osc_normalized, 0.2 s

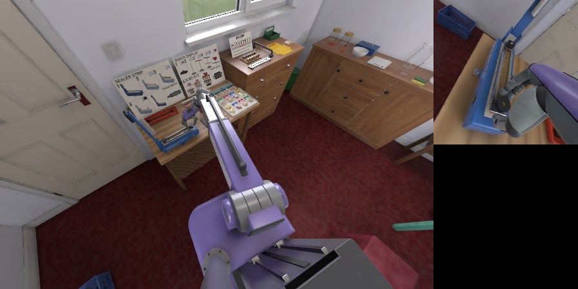R 675 25 88, 1 0 -100, 3 100 0, 34, tips 15 23 122, 24 72 123, 7 72 123, -9 31 79, -18 32 70. Base. Camera 20 141 831, 49 -23 -84, -43 -90 0

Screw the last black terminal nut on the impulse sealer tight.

[-0.002, -0.002, -0.003, -0.001, -0.012, 0.660, 0.48, 0.000, 0.038, 0.000, 0.000, -0.025, 0.000, 0.000, -0.028, 0.000, 0.000, 0.000, 0.000, 0.000, 0.000, 0.000, 0.000, 0.000, 0.000]
